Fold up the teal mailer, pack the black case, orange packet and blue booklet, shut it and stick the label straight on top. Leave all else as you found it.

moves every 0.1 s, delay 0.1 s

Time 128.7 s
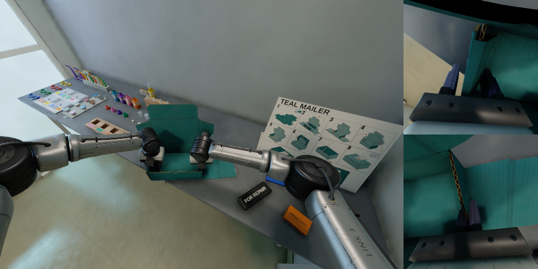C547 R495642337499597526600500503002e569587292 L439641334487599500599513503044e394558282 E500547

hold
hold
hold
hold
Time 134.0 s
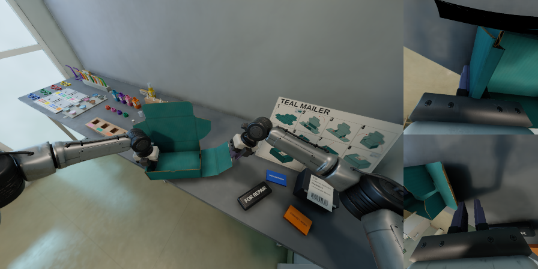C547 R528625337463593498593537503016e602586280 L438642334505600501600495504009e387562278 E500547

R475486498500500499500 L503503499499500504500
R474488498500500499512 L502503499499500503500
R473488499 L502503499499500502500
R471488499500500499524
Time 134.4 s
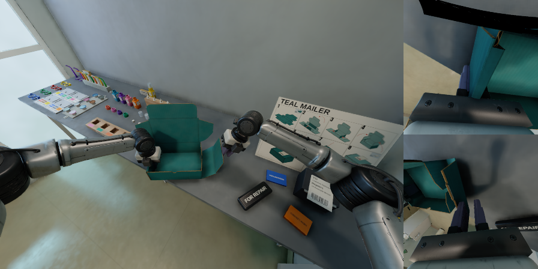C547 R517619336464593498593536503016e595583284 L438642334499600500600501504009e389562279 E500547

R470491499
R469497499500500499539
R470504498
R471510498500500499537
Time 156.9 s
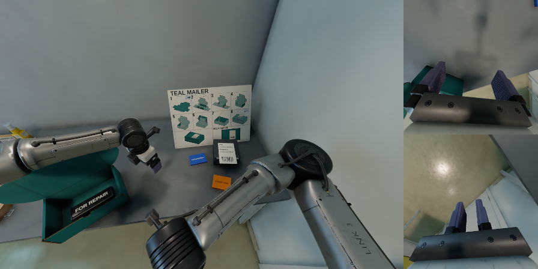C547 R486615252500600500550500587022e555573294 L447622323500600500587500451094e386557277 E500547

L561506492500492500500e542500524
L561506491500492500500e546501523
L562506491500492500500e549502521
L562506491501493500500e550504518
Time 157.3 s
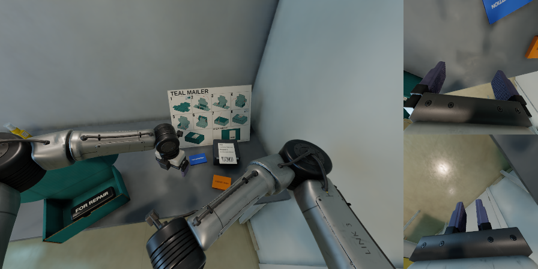C547 R486615252500600500550500587022e555574294 L474625319500600499592500462094e405557287 E500547

L561506492501493500500e551505515
L561506492500492499500e553505512
L560506492500492499500e555506509
L555508492500493500500e550508505
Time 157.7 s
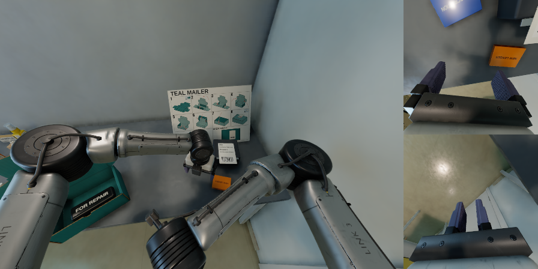C547 R486616252500600500550500587022e555574294 L501628316500600500596500473094e429559293 E500547

L547509493500494500500e544509502
L530514495500496500500
L512518498
L502512500
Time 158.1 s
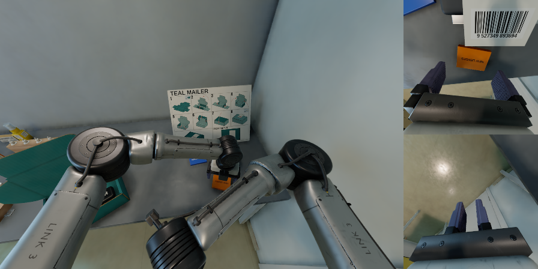C547 R486615252501600500550500587022e555573294 L518633313499600499598500480094e442564293 E500547

hold
hold
hold
hold
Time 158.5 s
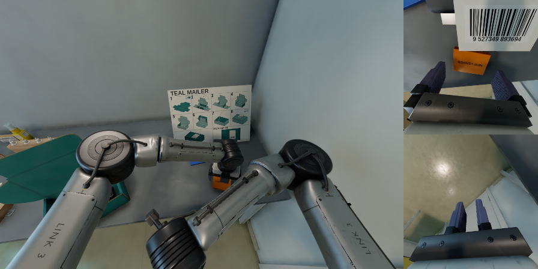C547 R486615252500600500550500587022e555573294 L518635313500600500598500480094e443564293 E500547

hold
L499500501
hold
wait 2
L500510499
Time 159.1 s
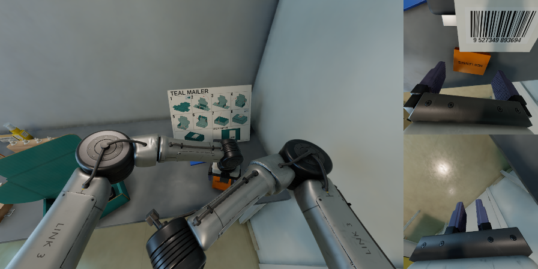C547 R486615252500600500550500587022e555573294 L518635314500600500598500480094e442564293 E500547

L500520499
L501523499
L500520499500500500493
L500515499
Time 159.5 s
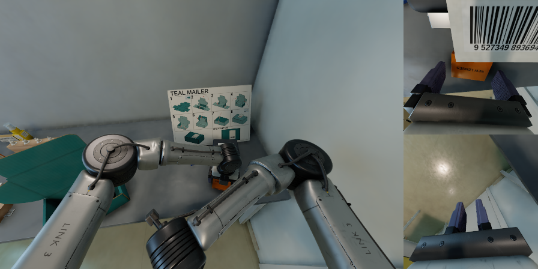C547 R486615252500600500550500587022e555573294 L518642313500600500598500480094e443570293 E500547

L500510500
L500505500
hold
hold
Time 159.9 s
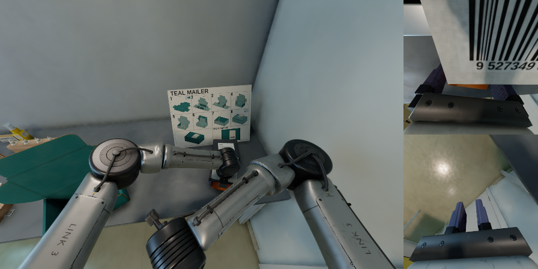C547 R486615252500600500550500587022e555573294 L518646313500600500598500480087e444572293 E500547

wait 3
L500500500500500500497
L500500500500500500496
hold
hold
L500500500500500500497
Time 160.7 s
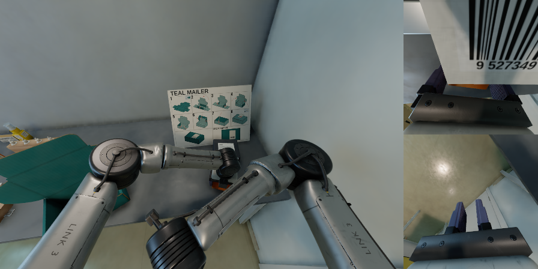C547 R486615252500600500550500587022e555573294 L518646313500600500598500480083e444572293 E500547

hold
L500500500500500500497
hold
hold
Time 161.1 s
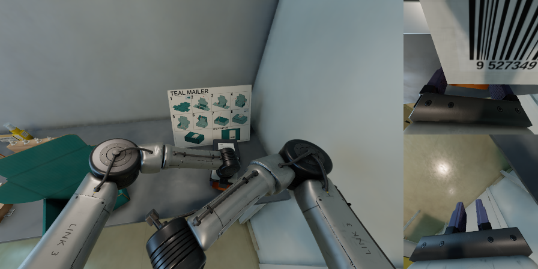C547 R486615252500600500550500587022e555573294 L518646313500600500598500480078e444572293 E500547

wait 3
Re500501500 L500487500500501500500e499488500
L500473500500502500500
L499462501501505500500
L496459501500507500500
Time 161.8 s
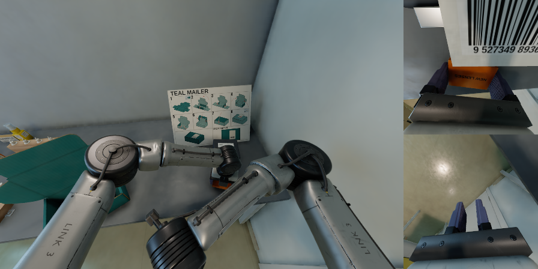C547 R486615252500600500550500587022e555574294 L518639313500600500598500478078e442565293 E500547

L486463503500507500500
L474472504500507500500e473481498
L459483506500507500500e462485497
L447491507499506500500e452491495
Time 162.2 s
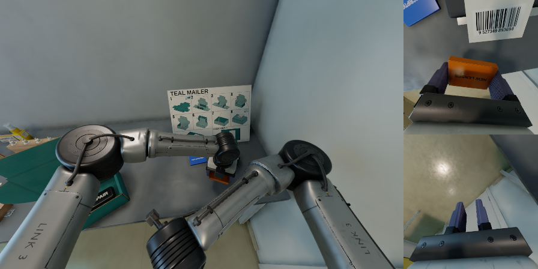C547 R486615252500600500550500587022e555574294 L510624314500600501594500467078e431557292 E500547

L442496508499506500500e447496492
L440497508500506500500e448497489
L440498508500506500500e449498486
L441498509500506500500e452500484
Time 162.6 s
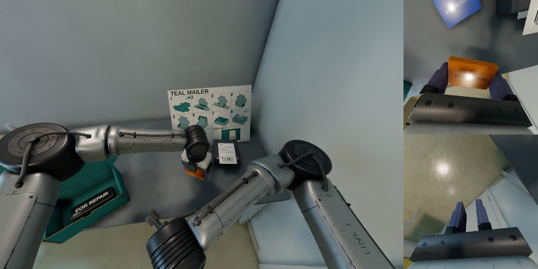C547 R486615252500600500550500587022e556574294 L484622318501600500591500459078e408556288 E500547

L440498509500506501500e453501481
L440498509500507501500e456501479
L440498509499507500500e458501477
L441497508499506500500e461502476
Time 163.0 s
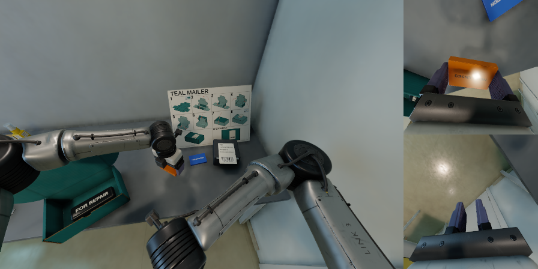C547 R486615252500600500550500587022e556574294 L458621321500600500586500450078e388556279 E500547

L443498505500506500500e464501475
L446499501500506501500
L449499493500506501500
L451499486500506500500
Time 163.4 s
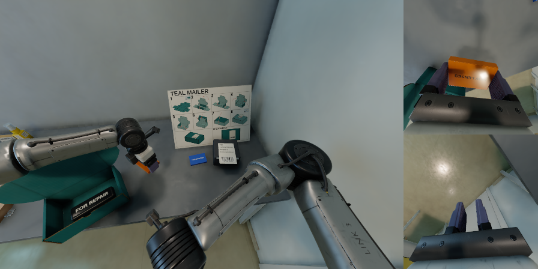C547 R486615252500600500550500587022e556574294 L434621323500600500581500442078e373557267 E500547

L453500478500506500500
L455500472500507500500e467502460
L458501469500507500500
L460501468500506500500
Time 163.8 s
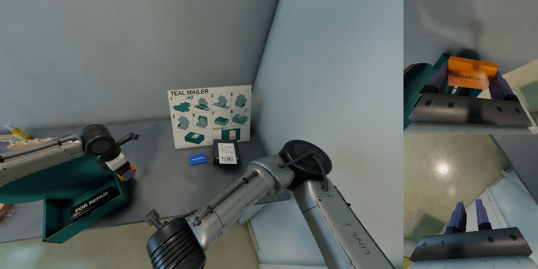C547 R486615252500600500550500587022e556574294 L414620312501600500575500434078e359559250 E500547

L459501468500506500500
L459501468499506500500
L459501468499506501500
L459501469500506501500
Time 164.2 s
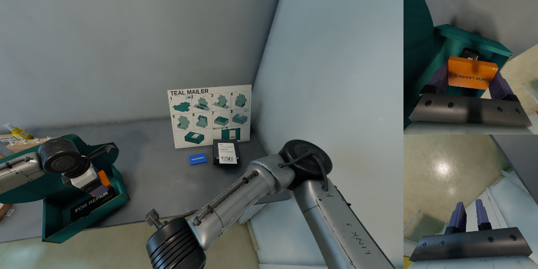C547 R486615252500600500550500587022e556574294 L396621298501600500569500427078e348564229 E500547

L459501469500507500500
L462500471500506500500
L477500481500504500500
hold
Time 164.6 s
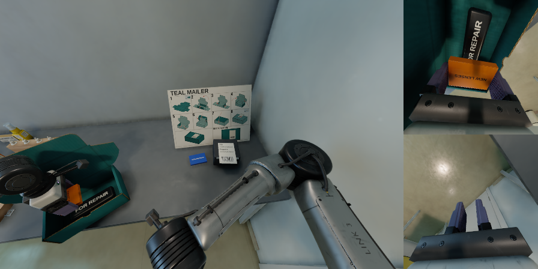C547 R486615252500600500550500587022e556574294 L379621286500600500562500421078e344570211 E500547

L500500501
hold
hold
hold
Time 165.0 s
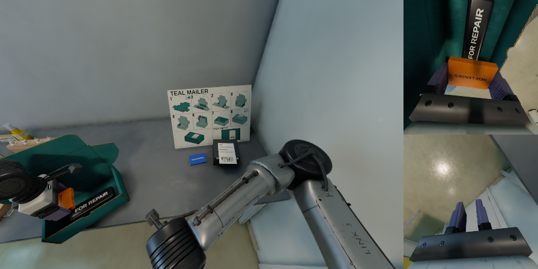C547 R486615252500600500550500587022e555574294 L379621285500600500561500421078e344570211 E500547

hold
hold
hold
hold
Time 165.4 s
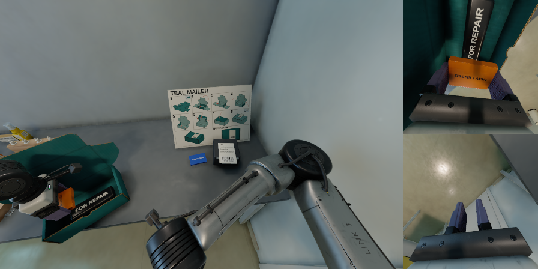C547 R486615252500600500550500587022e555574294 L379621285500600500561500421078e344570211 E500547

L500513499
L500525499
L501530499
L501528500
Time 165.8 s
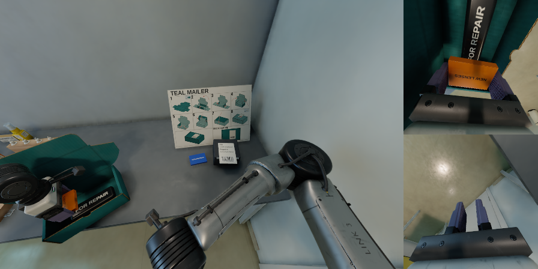C547 R486615252500600500550500587022e555574294 L379628285500600500561500421078e344571212 E500547

L500524500
L500519500
L500514500
L500510500500500500513
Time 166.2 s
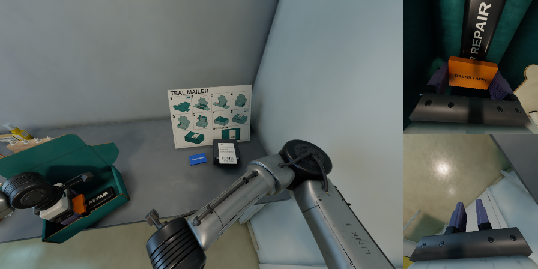C547 R486615252500600500550500587022e555574294 L379637285500600500561500421078e344571213 E500547

L500505500
hold
hold
hold
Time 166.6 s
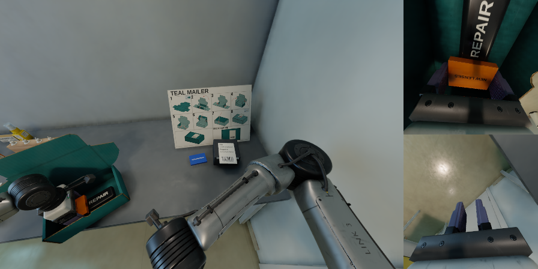C547 R486615252500600500550500587022e555574294 L379640285500600500561500421087e344572214 E500547

hold
hold
hold
L500497500
L500480500
